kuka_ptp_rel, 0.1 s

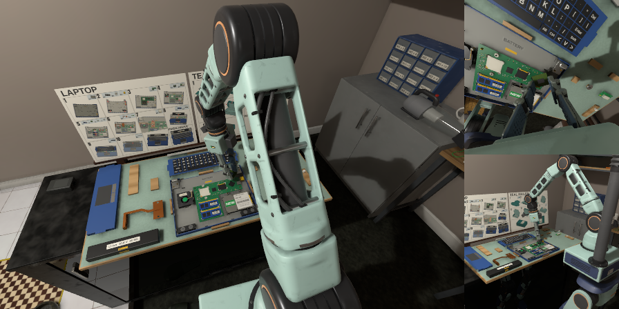R joints -5 38 2 101 -14 54 -31, 485 7 80, -17 -20 -97, 74 -68 1, 34. Torso joints 409. Base. Camera -2 117 686, 68 -16 -72, -23 -97 0

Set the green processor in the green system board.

PTP_REL {A1 -1.62, A2 -0.16, A3 -0.77, A4 0.13, A5 2.49, A6 0.39, A7 6.49}
GRIP(24.0)
